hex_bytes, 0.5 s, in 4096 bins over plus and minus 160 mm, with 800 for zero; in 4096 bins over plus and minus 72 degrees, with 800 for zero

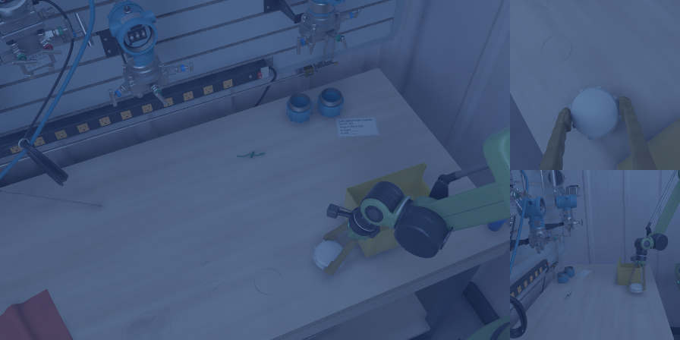R 156 1215 646, -37 93 2, 6 0 100, 78. Camera 1258, -2 80 60, 100 3 0

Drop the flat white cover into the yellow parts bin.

8E98CD2B37907EB91F455
